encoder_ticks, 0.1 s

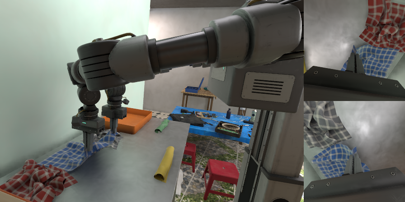R joints 75 6 -89 67 -84 -14 68, 557 -68 126, 1 0 -100, -99 14 -1, 2. L joints 75 10 -87 64 -83 -14 45, 583 116 127, 1 0 -100, 99 -13 1, 2. Torso joints 835. Base. Camera 275 643 452, 14 -97 -21, -98 -16 8
2900,2111,1037,2808,1098,1888,2826,2,2898,2163,1063,2773,1098,1888,2556,2,835,0,0,2048

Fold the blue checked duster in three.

2943,2123,1006,2863,1096,1935,2874,0,2942,2177,1024,2825,1099,1937,2601,0,837,0,0,2048
